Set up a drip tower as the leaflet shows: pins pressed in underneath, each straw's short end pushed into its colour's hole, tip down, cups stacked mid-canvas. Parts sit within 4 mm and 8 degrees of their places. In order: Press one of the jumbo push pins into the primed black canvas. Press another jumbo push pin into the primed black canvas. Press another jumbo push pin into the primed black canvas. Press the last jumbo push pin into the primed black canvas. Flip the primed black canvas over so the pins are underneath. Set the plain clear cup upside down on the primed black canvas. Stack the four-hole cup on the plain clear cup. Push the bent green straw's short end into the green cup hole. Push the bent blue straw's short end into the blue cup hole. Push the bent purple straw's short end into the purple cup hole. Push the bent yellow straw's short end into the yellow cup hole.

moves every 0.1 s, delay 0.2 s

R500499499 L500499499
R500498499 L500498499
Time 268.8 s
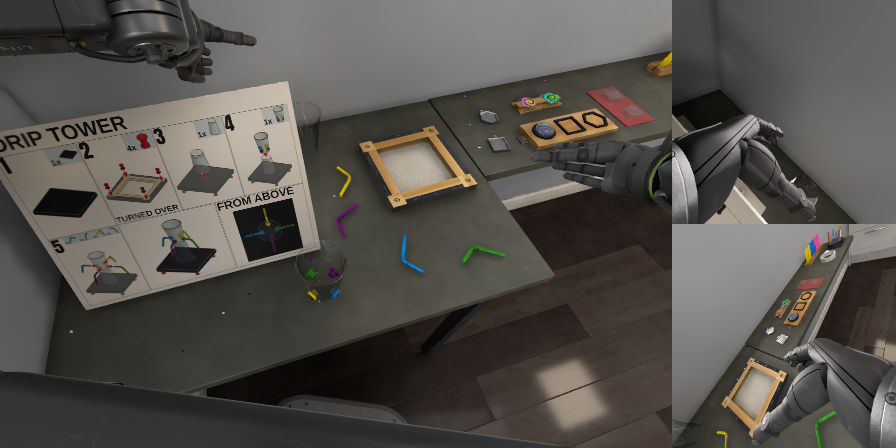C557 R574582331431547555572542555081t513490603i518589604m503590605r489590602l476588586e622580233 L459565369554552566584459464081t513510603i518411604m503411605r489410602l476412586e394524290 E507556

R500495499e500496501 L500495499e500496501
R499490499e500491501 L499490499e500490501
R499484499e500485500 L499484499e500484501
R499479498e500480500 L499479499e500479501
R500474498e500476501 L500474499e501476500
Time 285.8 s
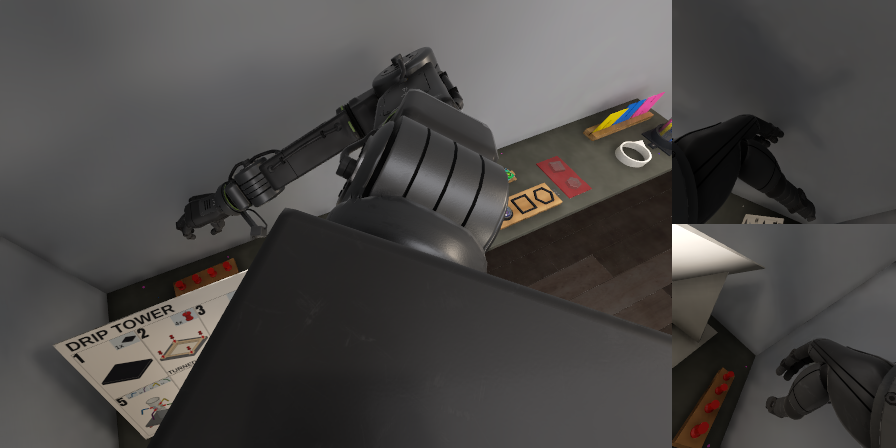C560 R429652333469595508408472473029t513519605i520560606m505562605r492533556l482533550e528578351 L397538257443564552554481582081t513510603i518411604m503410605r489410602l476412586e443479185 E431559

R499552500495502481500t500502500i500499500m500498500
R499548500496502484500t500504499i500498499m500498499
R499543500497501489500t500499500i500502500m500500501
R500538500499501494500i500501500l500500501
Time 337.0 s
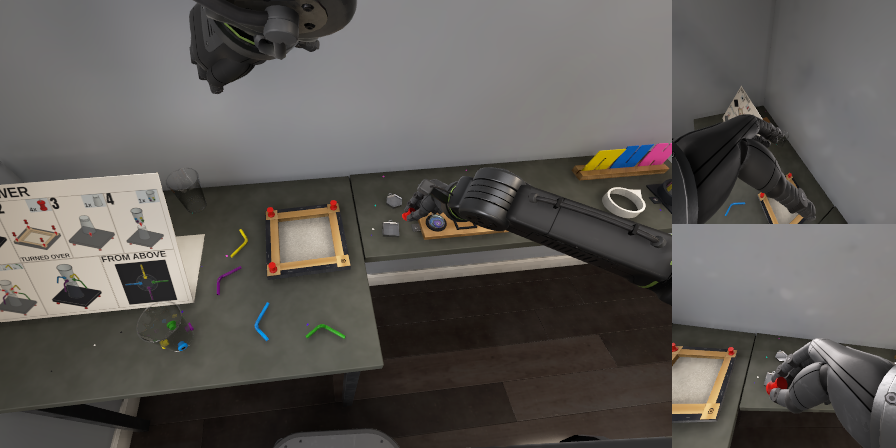C553 R545625345455589508534509594004t513529604i521547606m505545604r491536547l482535543e613579269 L488540334529564571596481477081t513510603i518411604m503410605r489410602l476412586e437481267 E501553

hold
hold
hold
hold
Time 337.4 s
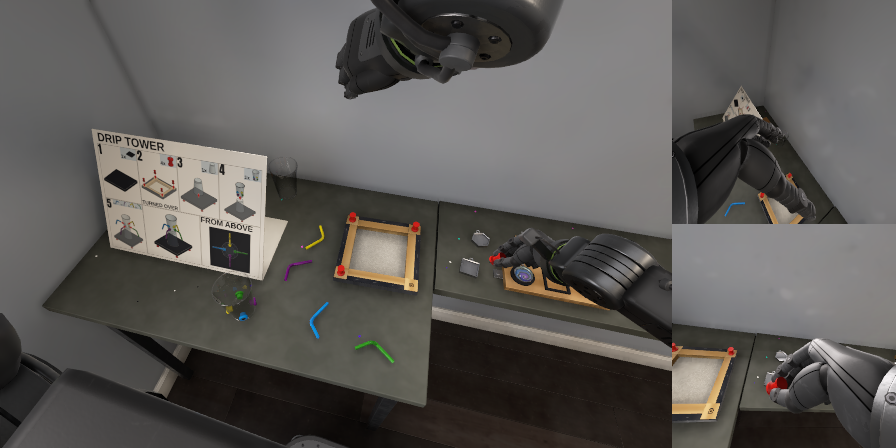C552 R575626328459589520558509581004t513529604i521547606m505545604r491536547l482535543e620580235 L517541333548564560586481452081t513510603i518411604m503410605r489410602l476412586e449482282 E517551

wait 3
L499500499
L501505498497501499500
L505515497493504498500
L510527494487506496500
L515539491482509494500
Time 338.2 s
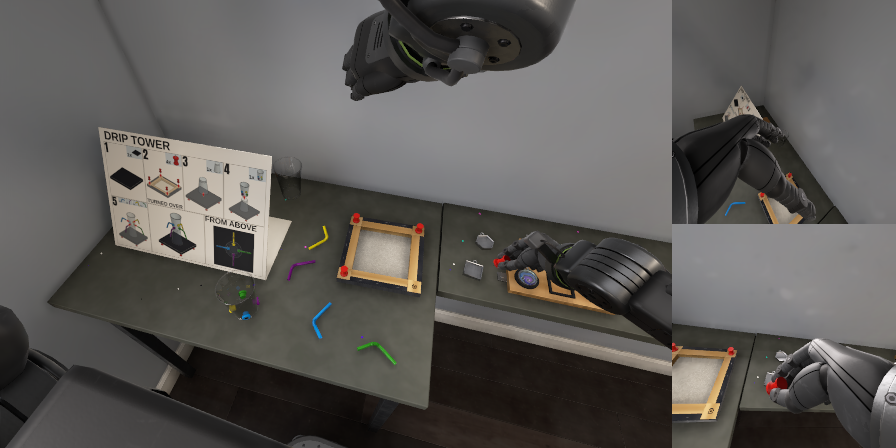C552 R576626327459589520559509580004t513529604i521547606m505545604r491536547l482535543e620580234 L519541332549565559585481451081t513510603i518411604m503410605r489410602l476412586e450482283 E518551

L519549485476511491500
L523557478470513488500
L525561469465514485500
L527561461461513481500e493546549
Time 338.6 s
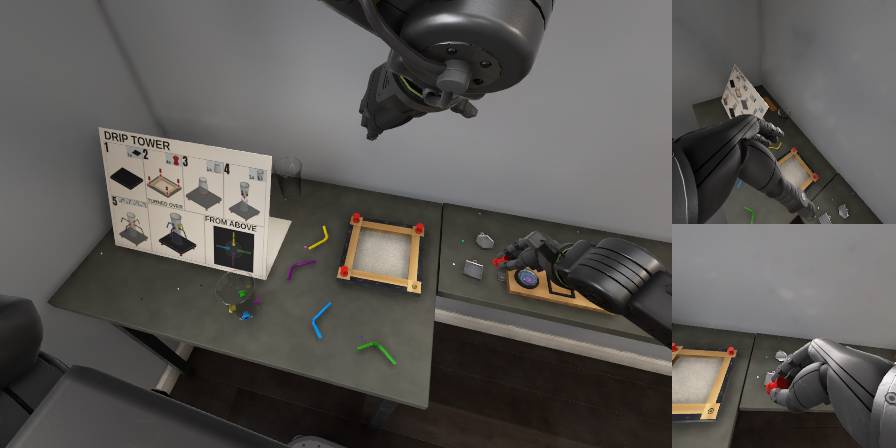C552 R576626327459589520559509580004t513529604i521547606m505545604r491536547l482535543e620580234 L524554329558571540579465449081t513510603i518411604m503410605r489410602l476412586e450487292 E518551

L528557455458512478500
L529550451456509474500
L528541450455505470500
L525531454454500468500
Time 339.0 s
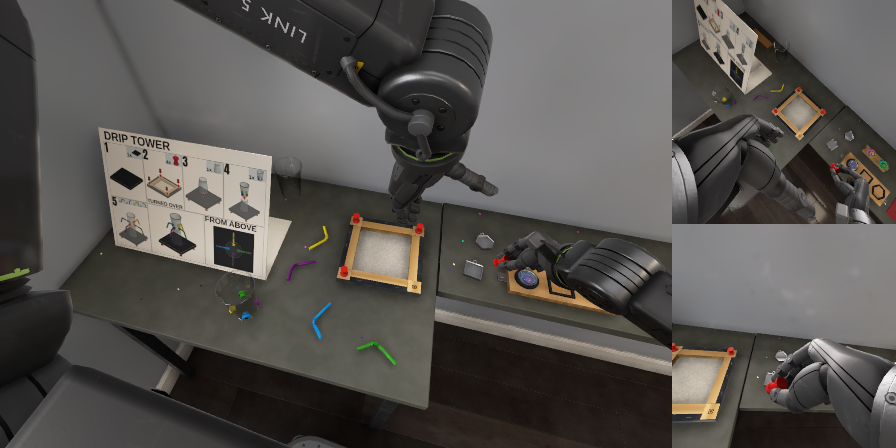C552 R576626327459589520559509580004t513529604i521547606m505545604r491536547l482535543e620580234 L535576315575566498560430462081t513510603i518411604m503410605r489410602l476412586e448502309 E518551

L521522462454494466500
L516516474455488466500
L510514488458481468500
L502515501460475471500
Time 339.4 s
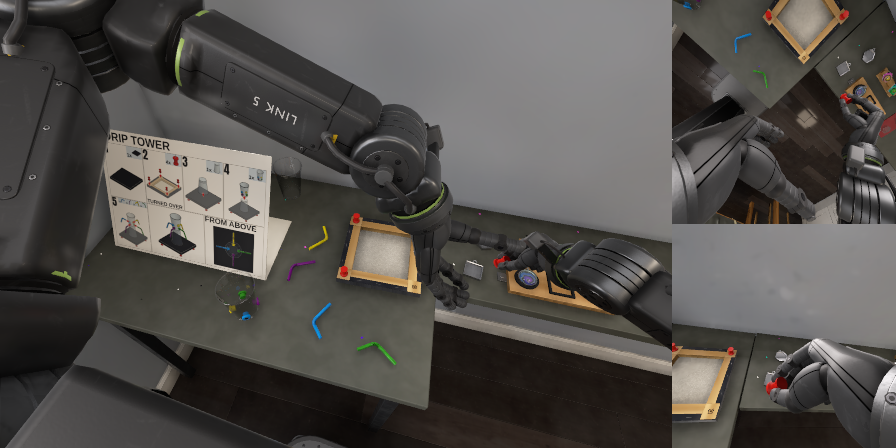C552 R576626327459589520559509580004t513529604i521547606m505545604r491536547l482535543e620580234 L546587298593524470527404509081t513510603i518411604m503410605r489410602l476412586e442529323 E518551

L494520513463470475500
L485528521467466480500
L476536526471463485500e464569472
L469543527474463491500e464561467
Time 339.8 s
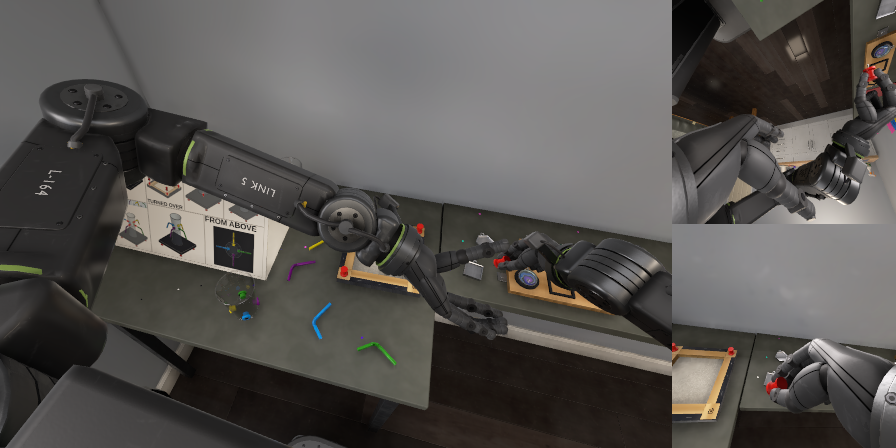C552 R576626327459589520559509580004t513529604i521547606m505545604r491536547l482535543e620580234 L549591298598479497484419556081t513510603i518411604m503410605r489410602l476412586e432560324 E518551

L462550525477463496500e465554463
L457553521480465501500e468542463
L455553515484468504500e471532465
L455549510486472506500e475524468
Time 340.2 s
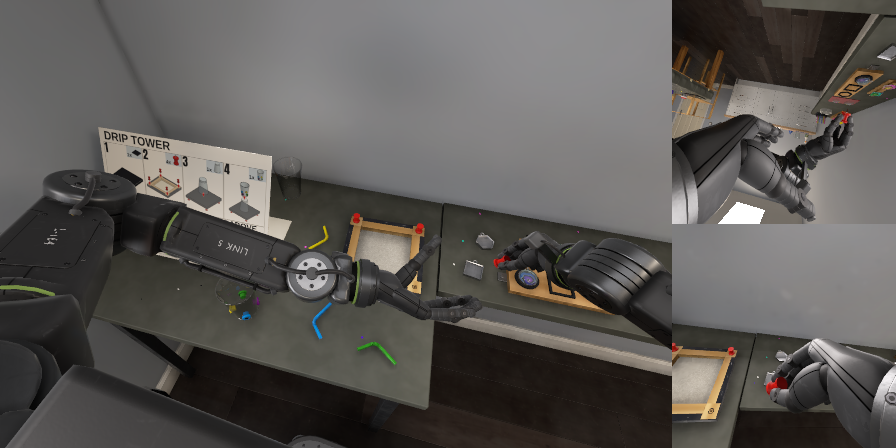C552 R576626327459589520559509580004t513529604i521547606m505545604r491536547l482535543e620580234 L539605309584473547447444564081t513510603i518411604m503410605r489410602l476412586e419581314 E518551

L458543505489476507500e478518472
L464536501491481507500e483513477
L471527499493486506500
L480518498496491504500
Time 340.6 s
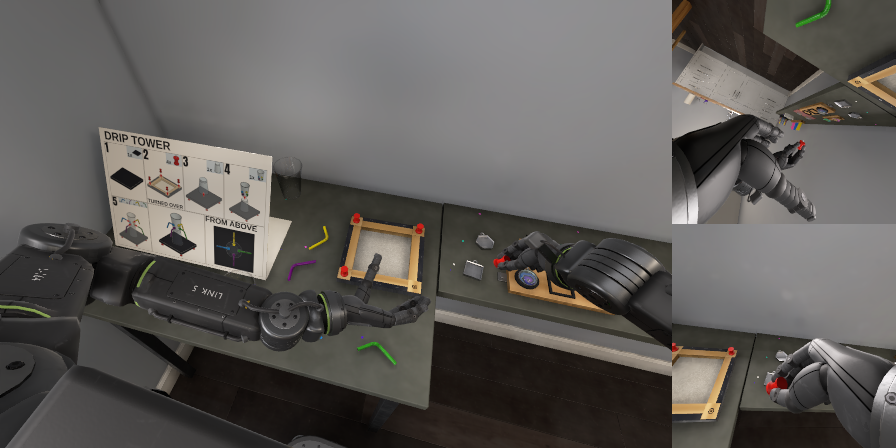C552 R576626327459589520559509580004t513529604i521547606m505545604r491536547l482535543e620580234 L523623315563489577429451551081t513510603i518411604m503410605r489410602l476412586e410591302 E518551

L489509499498495502500
hold
L499501499
hold
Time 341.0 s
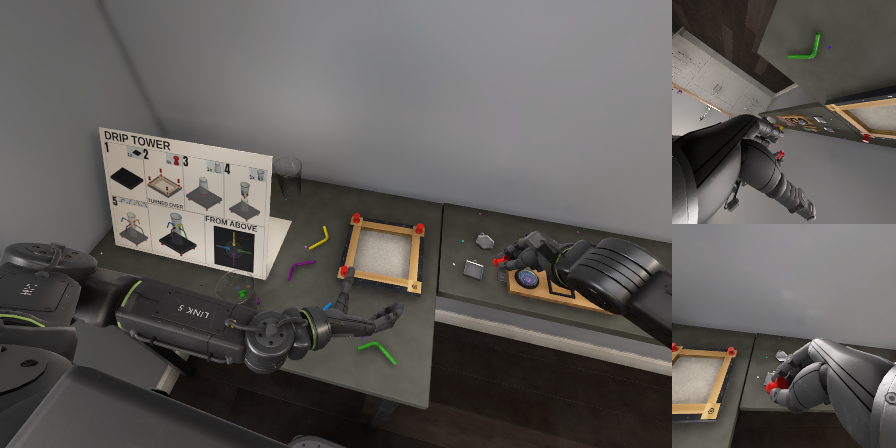C552 R576626327459589520559509580004t513529604i521547606m505545604r491536547l482535543e620580234 L515631315552497585426450544081t513510603i518411604m503410605r489410602l476412586e406593297 E518551

hold
R498501500500498499500
R492507502502490497500
R485514505503480494500
R481519507505474492500
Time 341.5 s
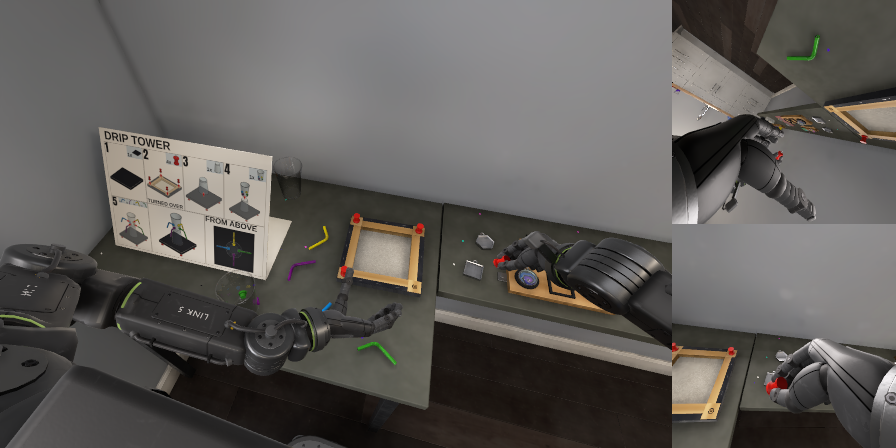C552 R576626327459589520558509581004t513529604i521547606m505545604r491536547l482535543e620580234 L514631315552498585425450544081t513510603i518411604m503410605r489410602l476412586e406593297 E518551

R479521508505471491500
R478522508505471491500t502510497i497490496
R478521508505471490500t503512497
R478522508505471491500t503512496
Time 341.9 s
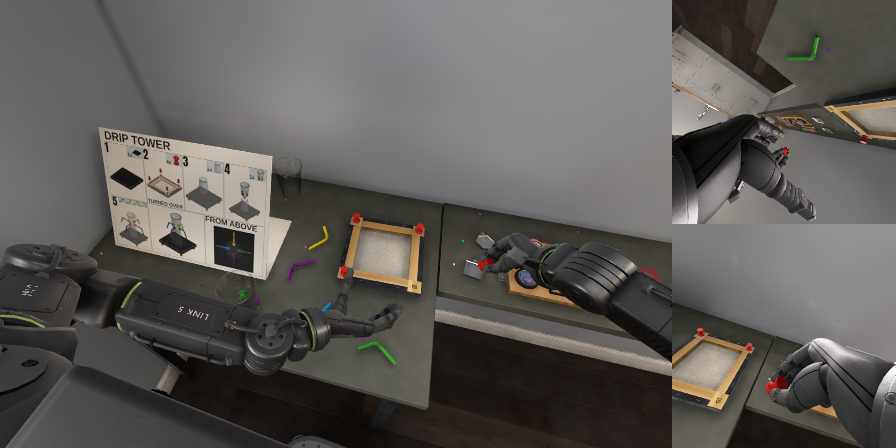C552 R570632329462592513534501594004t513529604i521547606m505545604r491536547l482535543e618582237 L514631315552498585425450544081t513510603i518411604m503410605r489410602l476412586e406593297 E518551

R478521508505470491500
R479521507505470491500i497489495m500498499e491496526
R479521507505470490500e490493528
R478521507505471491500e487493530
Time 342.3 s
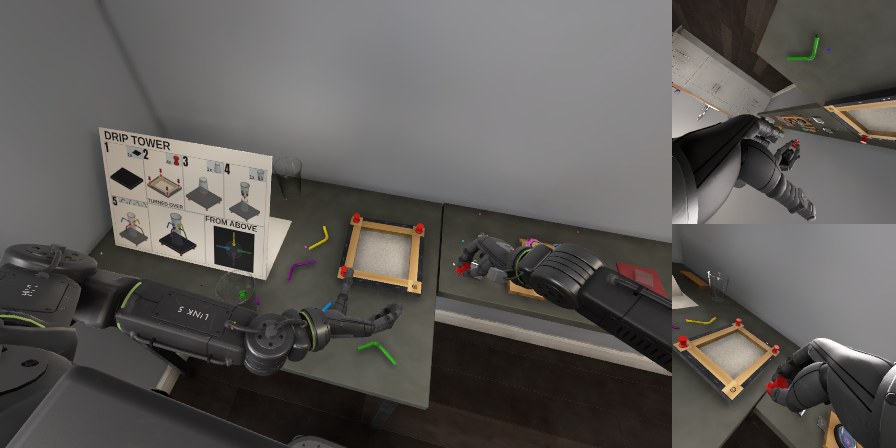C552 R562640332470595506498494600004t513529604i520547606m505545605r491536547l482535543e615583244 L514631315552498585425450544081t513510603i518411604m503410605r489410602l476412586e406593297 E518551

R478521507505471491500e485494530
R478521507506471491500e482496531
R478521508506470490500e479500530
R478522508506470490500
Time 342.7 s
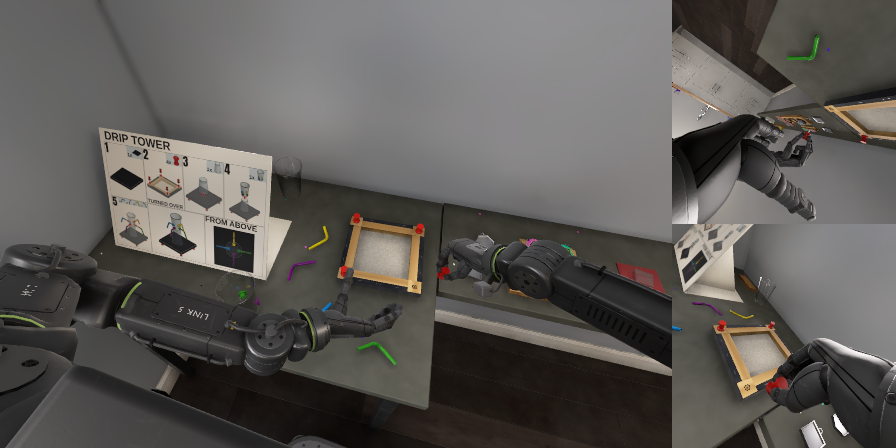C552 R555649335479598502462490592004t513529604i519547606m505544604r491536547l482535543e611581254 L514631315552498585425450544081t513510603i518411604m503410605r489410602l476412586e406593297 E518551

R479523507505472491500
R484525504504479494500t501512497m500499500
R490524501502487496500
R496517499
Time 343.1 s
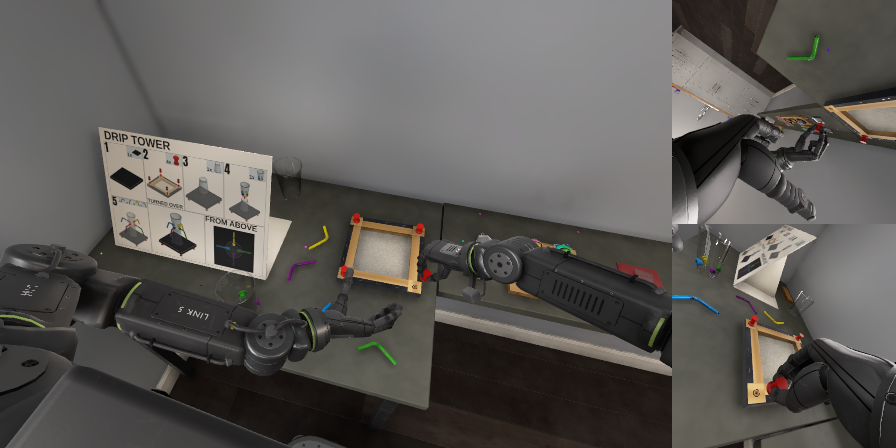C552 R548657338490599503431491571004t513529604i519547606m505544604r491536547l482535543e603583264 L514631315552498585425450544081t513510603i518411604m503410605r489410602l476412586e406593297 E518551

R499508499501498499500 L500499499
hold
hold
hold
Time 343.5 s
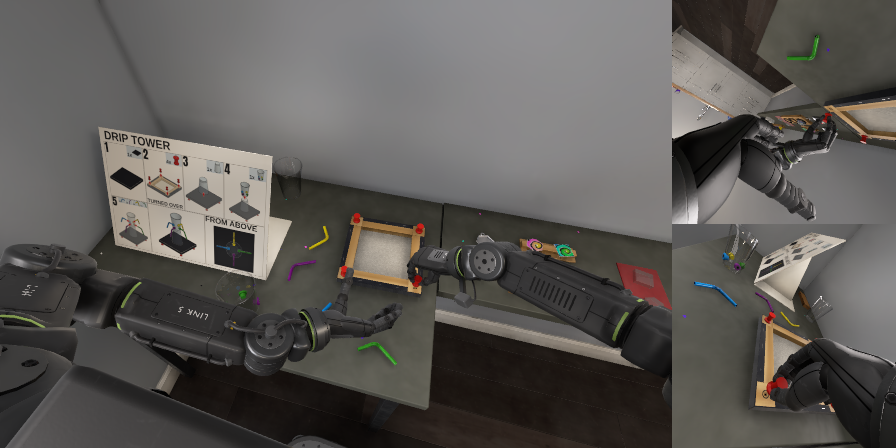C552 R545663339493600503423492563004t513529605i519547606m505545605r491536547l482535543e598588265 L514631315552498585425450544081t513510603i518411604m503410605r489410602l476412586e406593297 E518551

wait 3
R501499499
hold
R501499498
hold
hold
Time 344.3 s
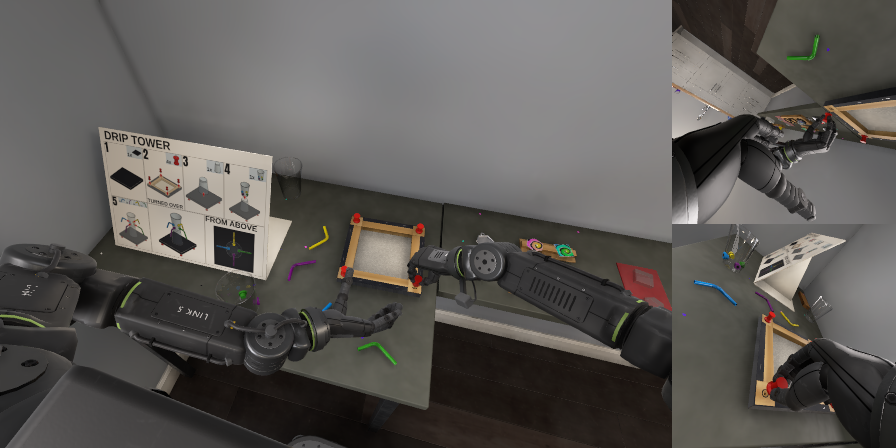C552 R546664339493600504423492563004t513529605i519547606m505545605r491536547l482535543e598588265 L514631315552498585425450544081t513510603i518411604m503410605r489410602l476412586e406593297 E518551

R500499499
R500500500500500499500
R499503500500500498500
R499505500
R499507499500500498500
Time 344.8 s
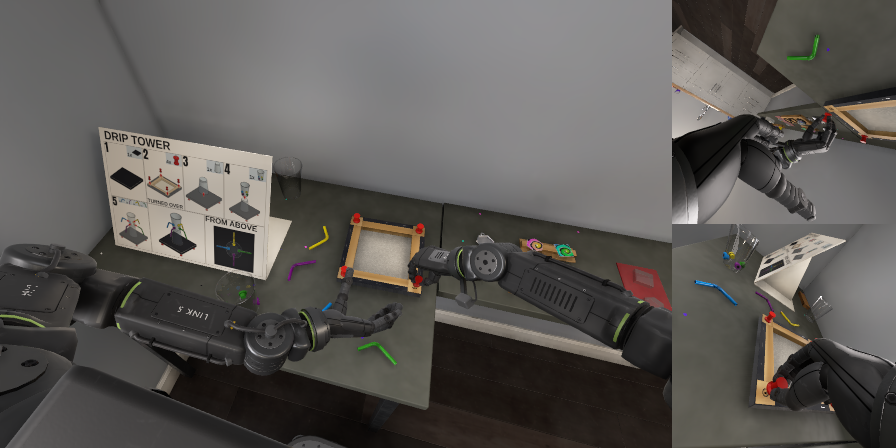C552 R546664339493600504423492563004t513529605i519547606m505545605r491536547l482535543e598588265 L514631315552498585425450544081t513510603i518411604m503410605r489410602l476412586e406593297 E518551

R499508499500500499500
R500508499
R500508499
R500509498
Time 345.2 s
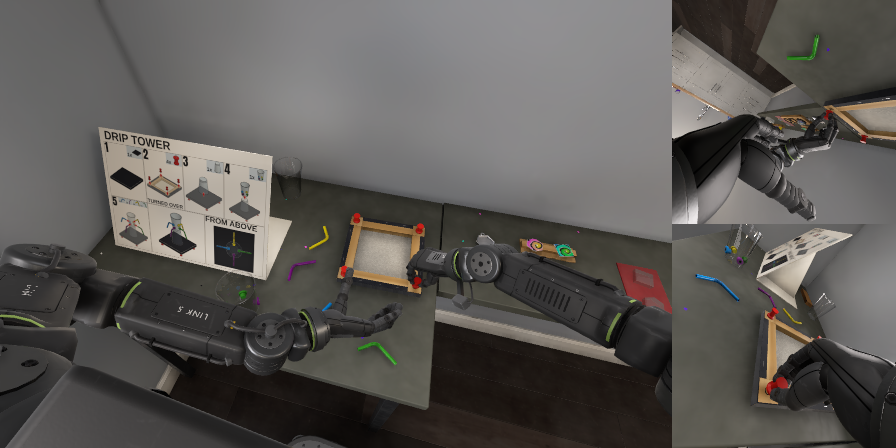C552 R546666339496600504422494563004t513529605i519547606m505545605r491536547l482535543e597589266 L514631315552498585425450544081t513510603i518411604m503410605r489410602l476412586e406593297 E518551

R500510498
R500512498
R500512498
Rt502513495i499492497m500496497
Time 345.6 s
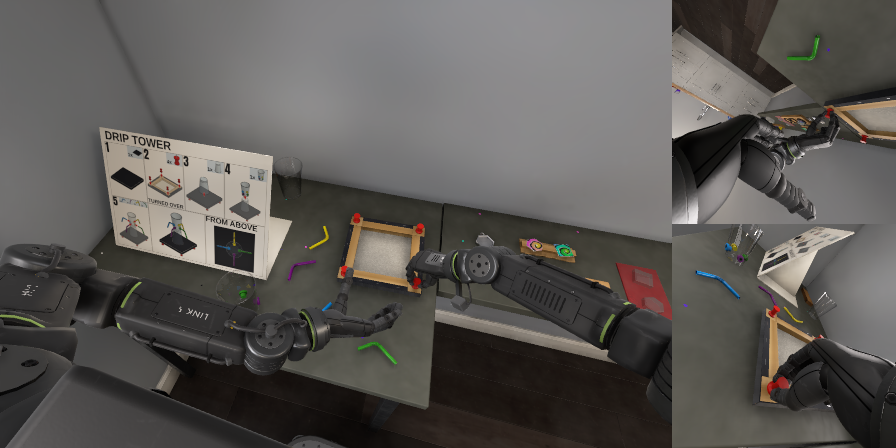C552 R546668340495600504422494563004t512529605i519547605m505544604r491536547l482535543e596590267 L514631315552498585425450544081t513510603i518411604m503410605r489410602l476412586e407593298 E518551

hold
hold
hold
hold
R501502498
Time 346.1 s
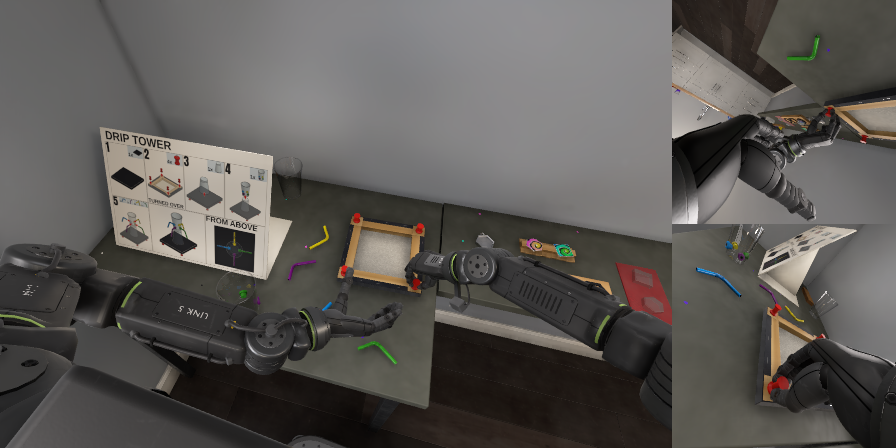C552 R546669340495600504422494563004t512529604i520546605m506544603r491536547l482535543e595591267 L515631316552498585425450544081t513510603i518411604m503410605r489410602l476412586e407593298 E518551

R500497498 L500502500500499501500t500498501i500502501m500503500r500503500l500502501
R498491499499500496500e504486507 L500513503502495506500t500492501i500508501m500508500r500508500l500506503
R496485499498500492500e503477514 L501527506504491511500t500489501i500512501m500512500r500512500l500508504
R493478500498500488500e501469519 L501539508505487516500t500488500i500512500m500512500r500512500
R490473500497500485500 L501546509506484519500t500488500i500511500m500512500r500512500l500506503
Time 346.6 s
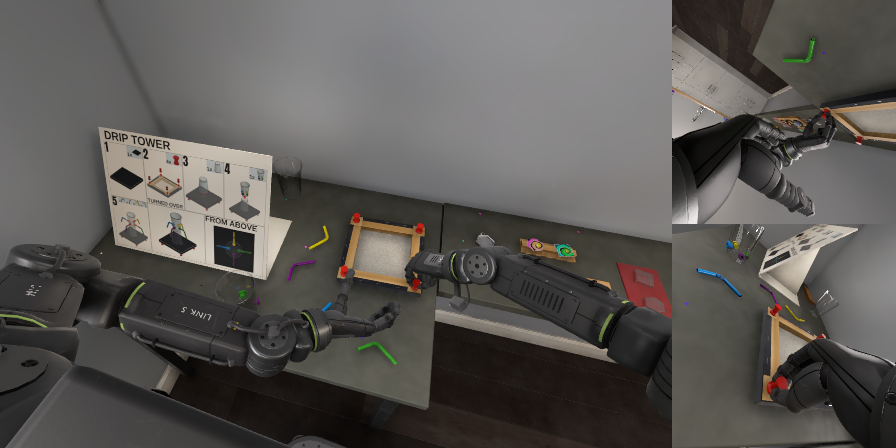C552 R545667339498600503422497563004t513529604i520547605m506545604r491536547l482535543e596590266 L514634316549499587426447541077t513505604i518417606m503416605r490416602l476416588e407594297 E518551

R486469502496500481500 L501549510506483520500t500498500i500500499m500501500r500506500l500507502
R482465503495500477500 L501549511506484520500t500486500i500507500m500505500r500506500l500509502
R479463504495500475500 L502540517505487517500t500497500i500502500m500502500r500502500l500504501
R476463505495500474500 L504528522504490512500t500496500i500505500m500505500r500503500l500503500
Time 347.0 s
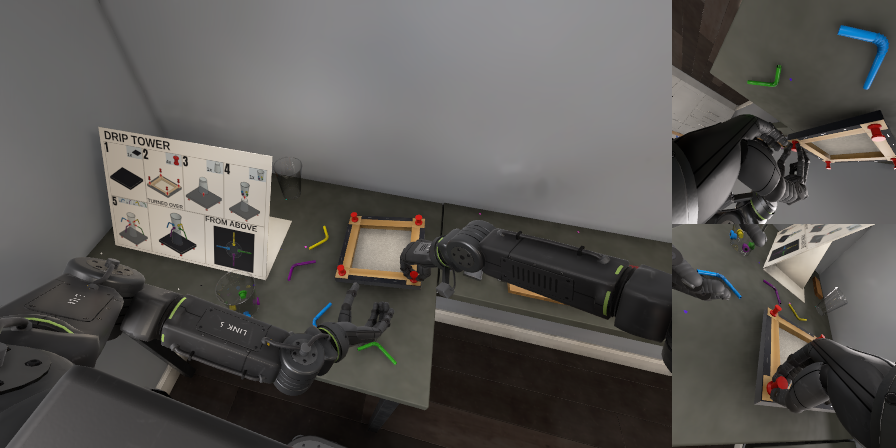C552 R542658339517598499423514562004t513529604i520547605m506545604r491536547l482535543e595579274 L514650320532501595434429523056t513495605i518426605m503426605r490428602l477425591e418602297 E518551

R475467505495500476500 L505515526502494507500t500492499i500506500
R476472504495500479500 L505507525t501476495i500513499m500506499
R483481502496500486500 L503501517t500502500i500500501m500502500
R491490500 L502499508i500496500
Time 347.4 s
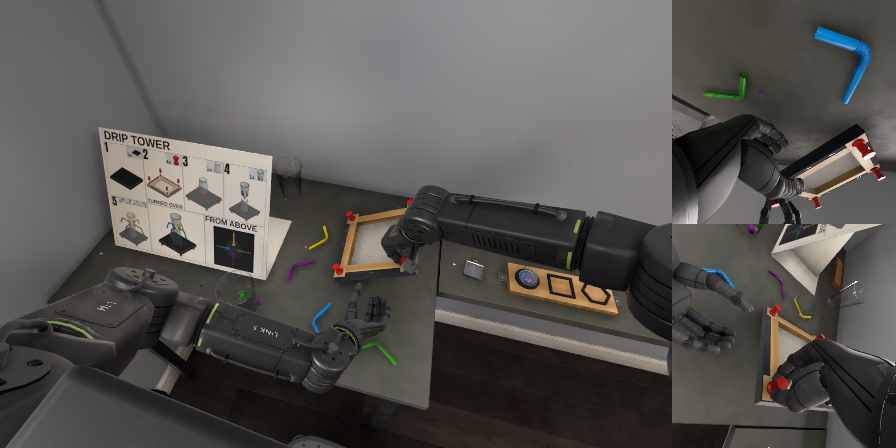C552 R535646341546589493431540561004t513529604i520547606m506545604r491536547l482535543e584568284 L515660328521500598443419512040t513485604i518434605m503431605r490431602l477430592e428608297 E518551

hold
Lm500499500
Lt500502500
hold
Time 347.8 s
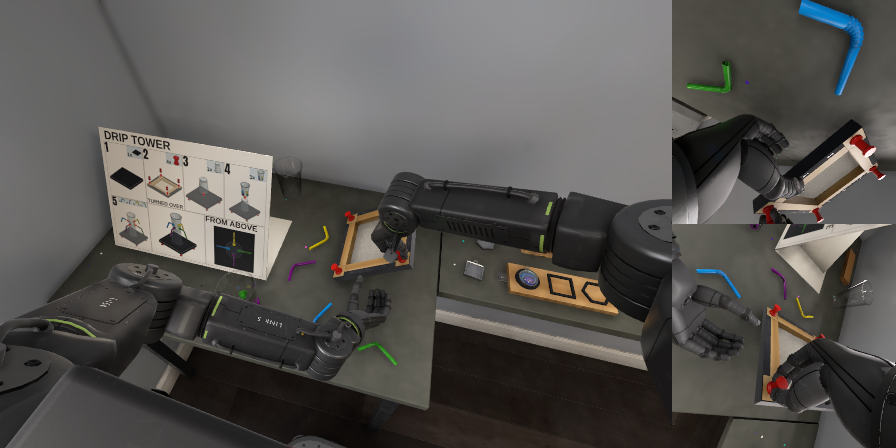C552 R532643342554584491436548560004t513530604i520547606m506545604r491536547l482535543e577565288 L516660332521500598443419512044t513489605i518433605m503433605r490431602l477430592e430607298 E518551

hold
L501500499
Rt501512496m499495498
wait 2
L500500499
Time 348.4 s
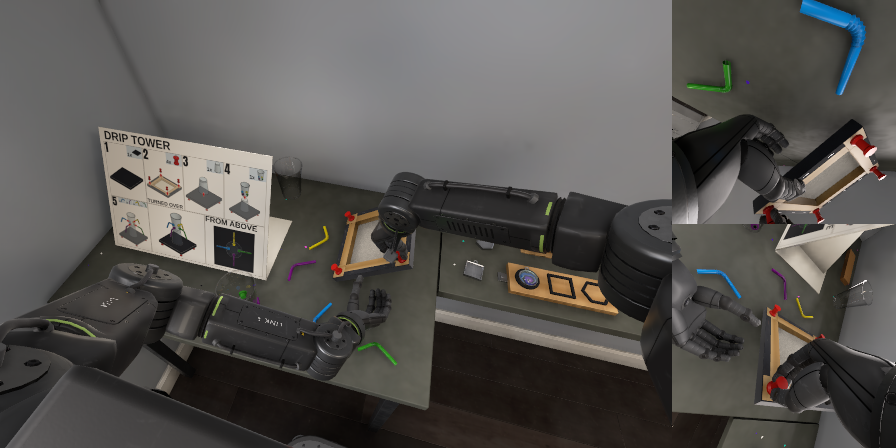C552 R532643342553584491435548560004t513529604i520547606m505545604r491536547l482535543e577565288 L516660332521500598443419512045t513489605i518432605m503432605r490431602l477430592e430607298 E518551

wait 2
L502499506
L504498513
L505498520499500500500
L505499522
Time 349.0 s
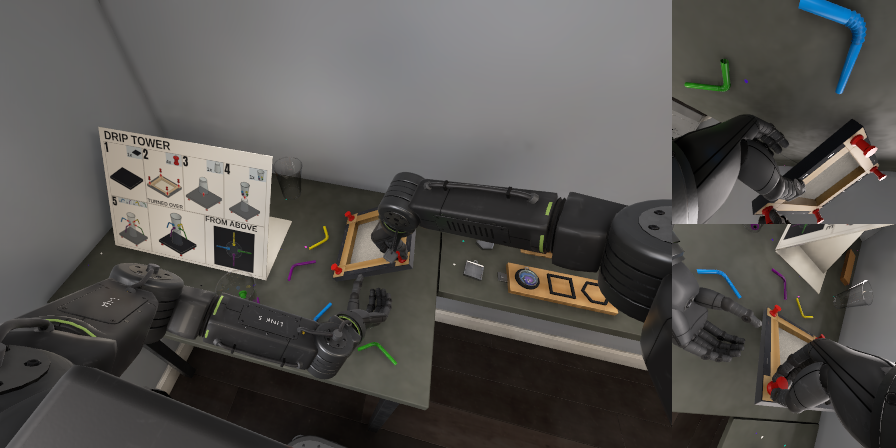C552 R532643342553584491435548560004t512530604i520547606m505544604r491536547l482535543e577565288 L517660333521500598443419512045t513489605i518432605m503432605r490431602l477430592e430607298 E518551

L505499523e508493511
Re497497502 L505499522
L503499515
hold
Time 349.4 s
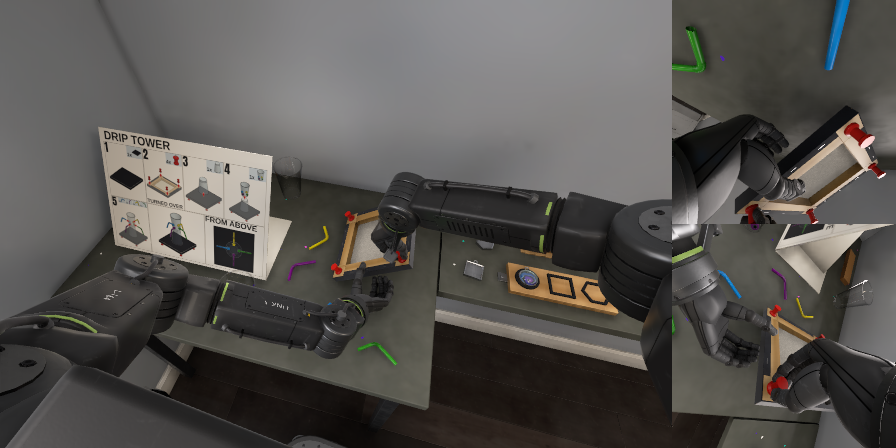C552 R532643342553584491435548560004t512530604i520547606m505544604r491536547l482535543e577565288 L518660341521501598443419513045t513489605i518432605m503432605r490431602l477430592e432606301 E518551

hold
Lt500497500i500503500m500503500r500503500l500503500
Lt500495500i500505500m500505500r500505500l500505500
Lt500495500i500505500m500505500r500505500l500505500
Lt500495500i500505500m500505500r500505500l500505500
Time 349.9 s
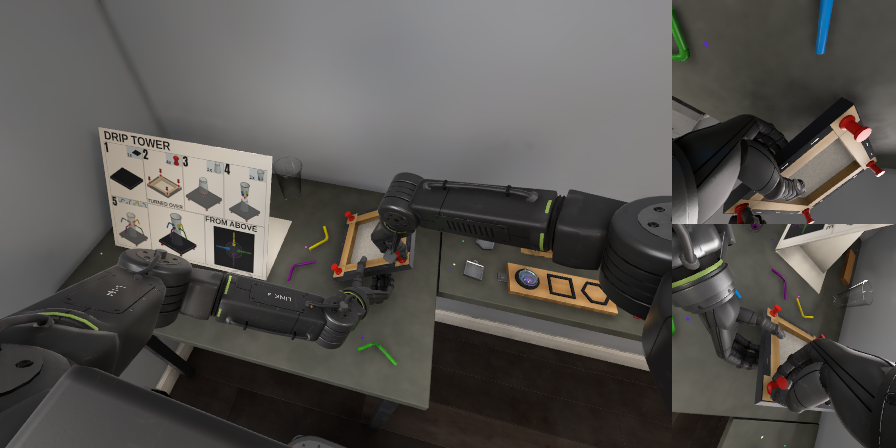C552 R532643342553584491435548560003t512530604i520547606m505544604r491536547l482535543e576564288 L519660344521501598443419513044t513489605i518433605m503432605r490432602l477430592e433604302 E518551

Lt500496500i500505500m500505500r500505500l500505500
Lt500496500i500505500m500505500r500505500l500505500
Lt500496500i500505500m500505500r500505500l500505500
Lt500496500i500505500m500505500r500505500l500505500
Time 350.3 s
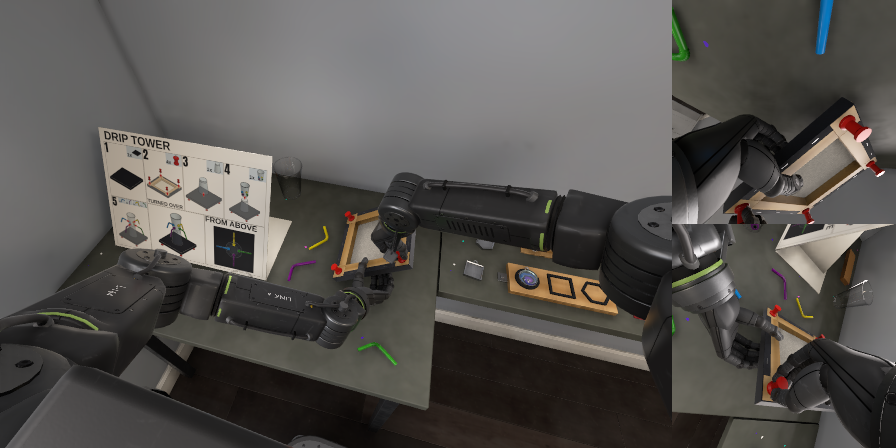C552 R532643342553584491435548560003t512530604i520547606m505544604r491536547l482535543e576564288 L519660344521501598443419513032t513483605i518439605m503439605r490438602l477437592e433604303 E518551

Rt501511497i498490497m500495497 Lt500495500i500505500m500505500r500505500l500505500
Lt500495500i500505500m500505500r500505500l500505500
Lt500495500i500505500m500505500r500505500l500505500
Lt500495500i500505500m500505500r500505500l500505500
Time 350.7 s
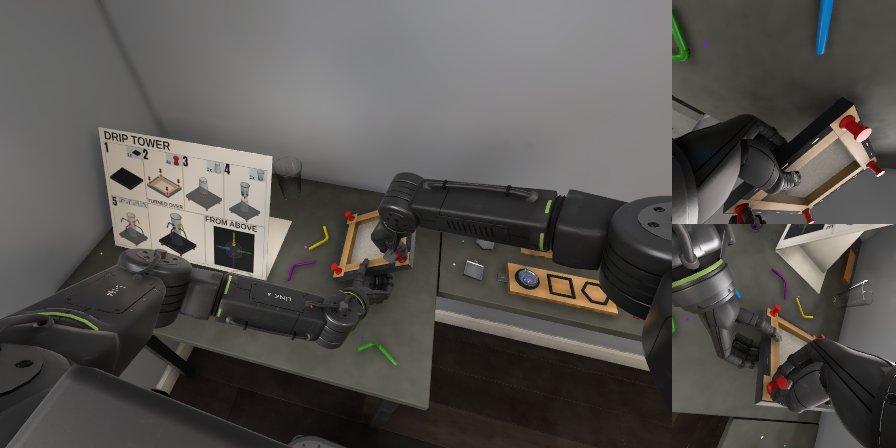C552 R532643342553584491435548560004t512529604i520547606m505544604r491536547l482535543e576564288 L519660344521501598443419513021t513479605i518445605m504445605r490445602l477443592e433604302 E518551

Lt500494498i500503499m500502499l500505500
Lt502479492i500509496m500504497r500503499
Lt504467484i499514493m500507496r500505498
Lt504465482i499517493m500509496r501506498l501503499
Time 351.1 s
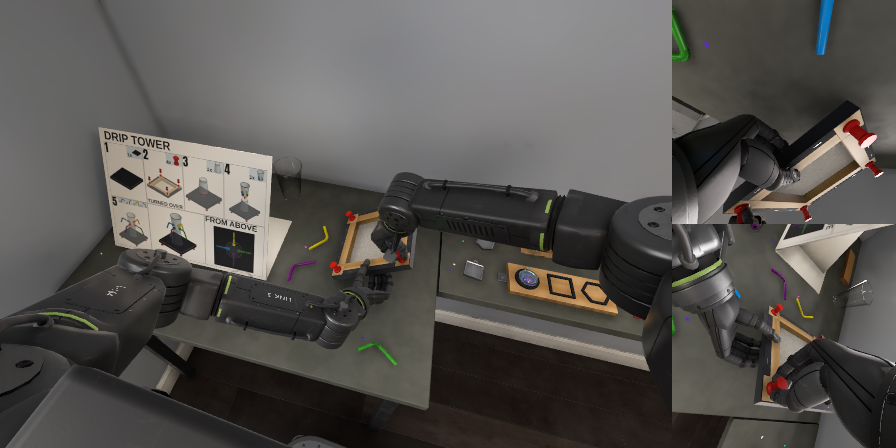C552 R532643342553584491435548560004t512529604i520546606m505543603r491536547l482535543e576564288 L519660344521501598443419513015t513476605i518450606m503449606r489449603l476449592e433605302 E518551

Lr501506498l501504499
Lt504469484i499518492m501509496
Lm501509496
hold
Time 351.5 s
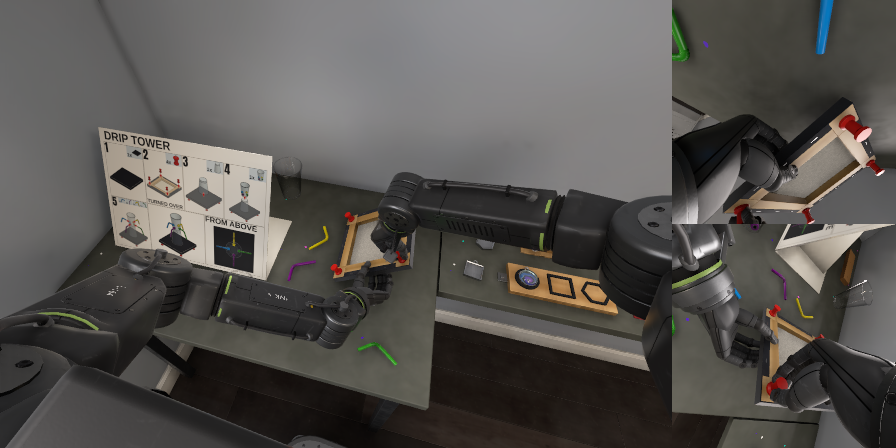C552 R532643342553584491435548560004t512529604i520546606m505543603r491536547l482535543e576564288 L519660344521501598443419513009t513472603i518450605m503450605r490450602l476450592e433604303 E518551

hold
Rt501506498i499495498m500498499
Rt500499500i500499500m500499500
Ri500501500m500501500
Rt500499500i500502500m500502500
Rt500498500i499502500m500503500
Rt500497500i499503500m500504500
Rt500492500i499511499m500511501r500499503l500499503
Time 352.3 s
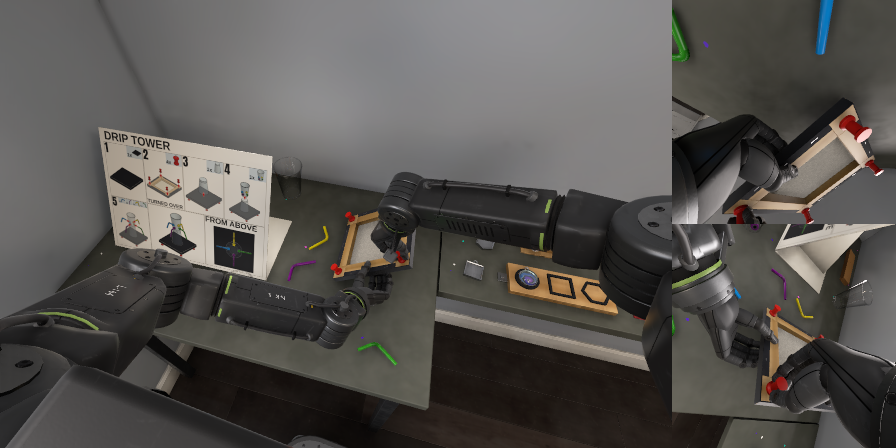C552 R532643342553584491435548560007t512527605i520548606m505544603r491536547l482535543e576564288 L519660344521501598443419513009t513472604i517450605m503450604r490450602l476451592e433604303 E518551

Rt500491500i500514498m500512501
Rt500494500m500510502r500499506l501498505
Rt500499500i501503500r500499504l500500503
Ri501498501r500500503
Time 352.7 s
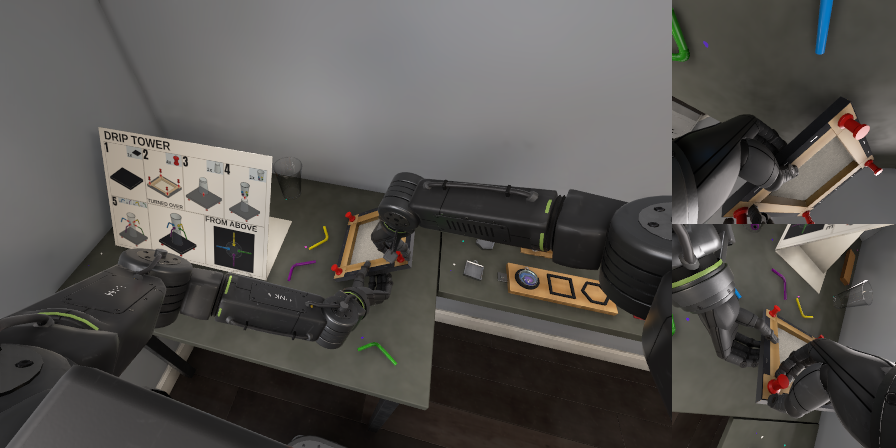C552 R532643342553584491435548560023t512520605i519558605m505554604r491535549l481534545e576564288 L519660344521501598443419513009t513472604i517450605m503450604r490451602l476451592e433604303 E518551

Rm500501500r500500502l500500501
R497496499i500498500
R491489499
R486482500r500500501l501500501 Lt503469484m500508497r500505498l502502499
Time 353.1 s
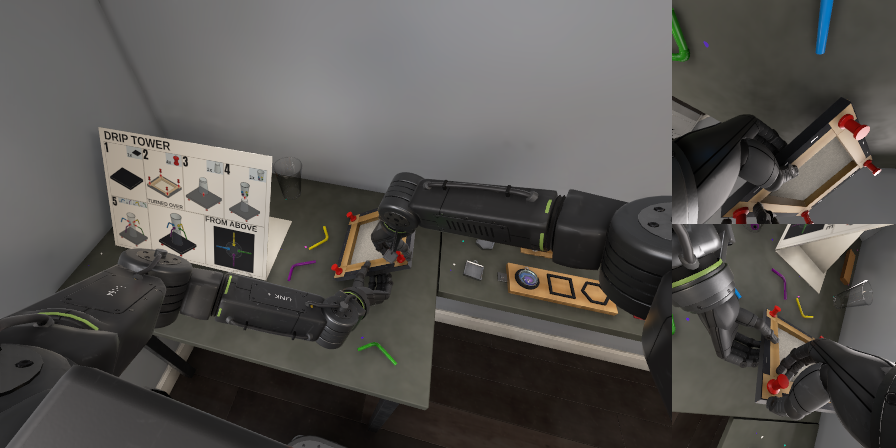C552 R532643342553584491435548560028t512519605i520560606m505559605r491535554l481534548e576564288 L519660344521501598443419513009t513472604i517450605m503450604r490451602l476452592e433604303 E518551

R484479501 L500499499
R487478500 L500493499500500499500
R492476499501501501500r500499501 L500482499
R496471497501502503500l500499501 L501473499498499494500t502469484l501500500
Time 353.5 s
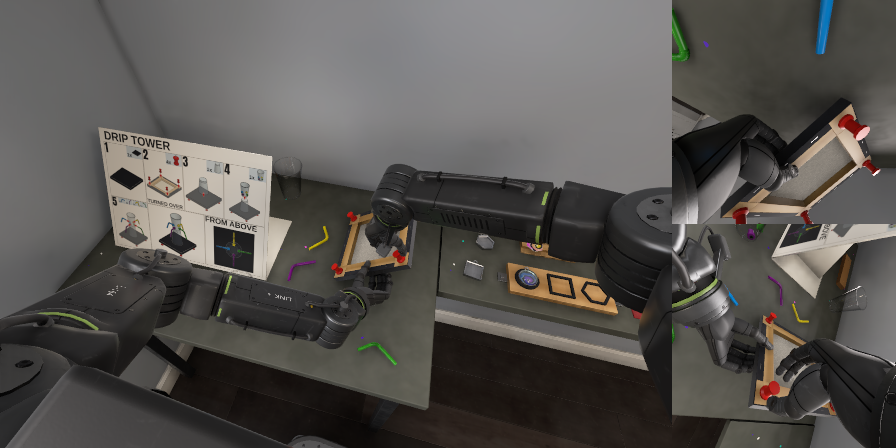C552 R528638342553584491435548560028t512519605i520559605m505559605r491534555l482533549e574562289 L519660344521501598443419513009t513472604i517451605m503451605r489451602l477452591e433604303 E518551

R498466495501504504500 L502470498495498485500
R498461495501504504500 L503472497492496477500
R498459494501504504500e510477498 L502475496490495472500
R498458494501504505500 L502477496489495470500
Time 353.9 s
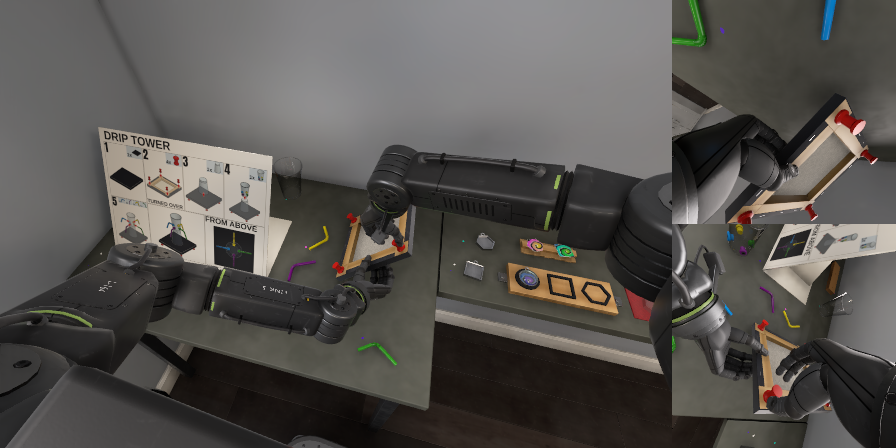C552 R526628342551586491435545561028t512519605i520559605m505559605r491534556l482533550e576557289 L519653344520502598437424515009t514472604i517450605m503451605r489452602l478452591e430602303 E518551

R501458493501504505500 L502480497489494470500
R504459491501505506500 L502482497489494470500
R509461489502505506500e519474489 L502484498489494470500e491510482
R514463486502506507500e523471486 L502485497489494469500e492512481
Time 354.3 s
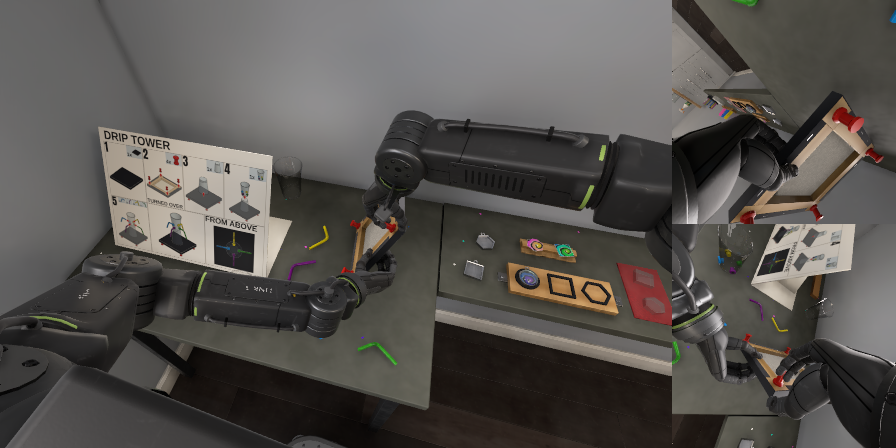C552 R525613340545588490436541565028t512519605i520559605m505559605r491533556l482532550e581549288 L520645343516510598414453519009t514472604i517450605m503451605r489452602l478452591e424604299 E518551

R518465484502506507500e528474481 L501487497489494469500
R522469481501506507500 L501488497489494469500t501470485r501505498l499500500
R526473480501505507500 L501488498489494470500
R530478480501506507500 L500489498489494470500
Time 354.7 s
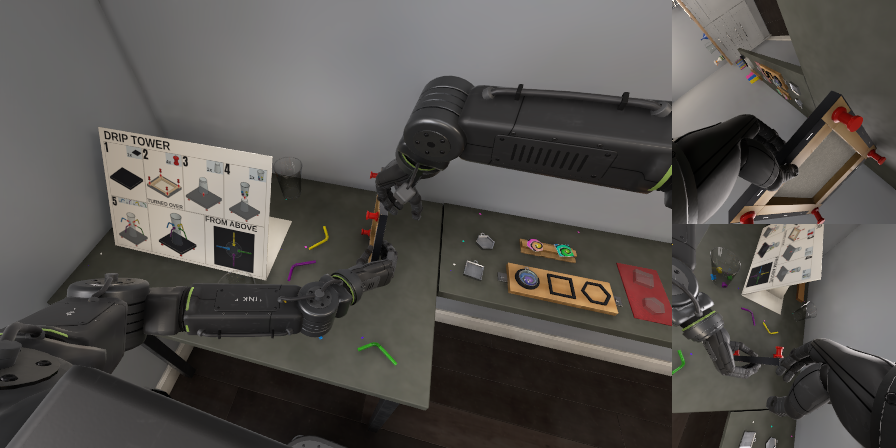C552 R529600336537592489438533571028t512519605i520559605m505559605r491533556l482532550e589540283 L520640343514519597402491516009t514471604i517450605m503451605r489452602l478452591e421608293 E518551

R534483480501506507500 L500490499489493470500
R536491482502506507500 L500490499489493469500e506515479
R536502486502506507500 L500491499489493469500t500470485m501508496e507512482
R534514491501506507500 L500492499489494469500
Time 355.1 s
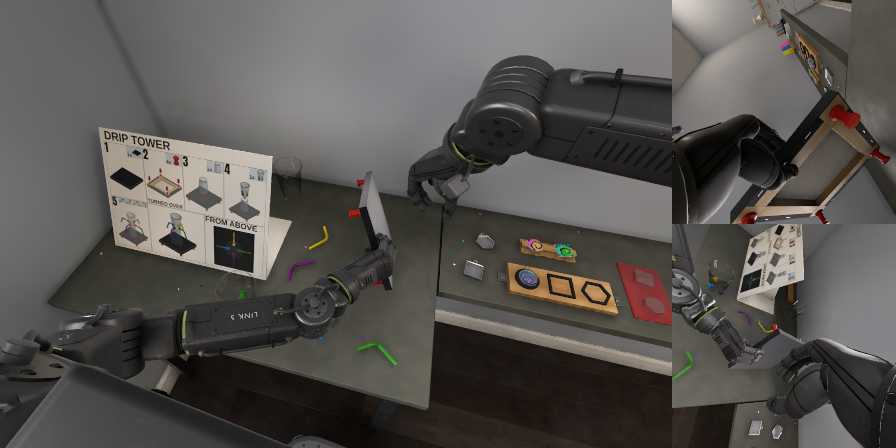C552 R538592329528595489440527576028t512519605i520559605m505559605r491533556l482532550e601538273 L520637342515528595404529506009t514471604i517450605m503450605r490452602l477452591e420614284 E518551

R530524497501505506500 L500494499489494469500
R525531502501504505500 L500495500489494469500
R520535505501504504500 L499496501489494469500
R517536506501503503500 L499498501489495469500
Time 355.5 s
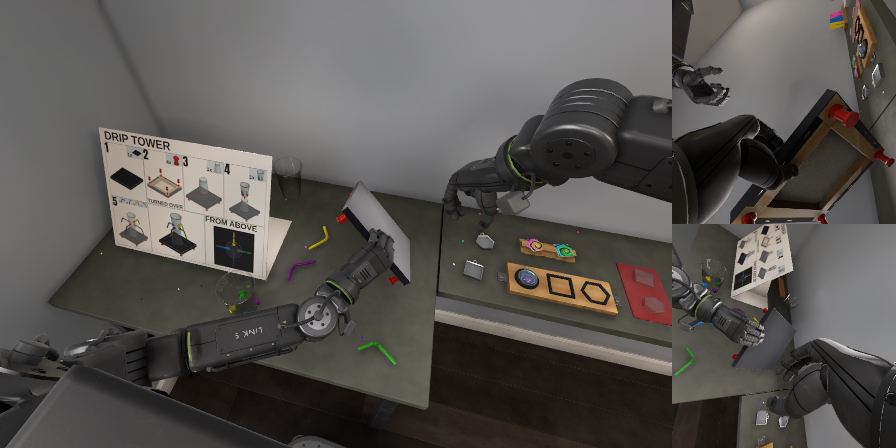C552 R550596326519598489444520580028t512519605i520559605m505559605r491533556l482532550e611542263 L520634343519536591422562492009t514471604i517450605m503450605r490452602l477452591e423618278 E518551

R516536507501503503500 L499499501489495469500t499471485l500501500
R514534506501502503500 L500502501490495469500
R513531506501502503500 L500506502490495469500
R511526505501502502500 L500514501491496474500
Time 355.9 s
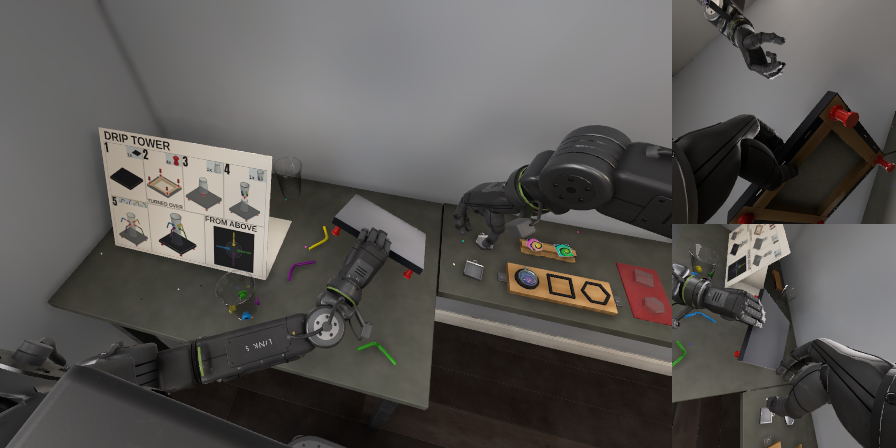C552 R557609328514598489446517583028t512519605i520559605m505559605r491533556l482532550e614550260 L520634343528540587451584477009t514471603i516449605m503450605r490452602l477452591e427621274 E518551

R509521504501502501500 L500523501494497482500
R506514502 L499523500497498491500
R502507501 L499515499499499496500
hold
